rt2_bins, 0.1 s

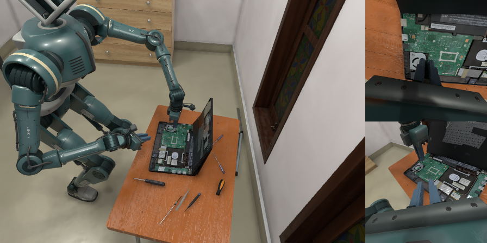R 398 -60 133, 51 72 -48, 82 -58 0, 14. L 504 116 69, 0 1 -100, -2 -100 -1, 9. Base. Camera 685 -828 1069, -11 70 -71, 98 20 5

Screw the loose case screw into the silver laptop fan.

0 128 128 128 128 128 128 223 128 128 128 127 127 173 254 128 128 128
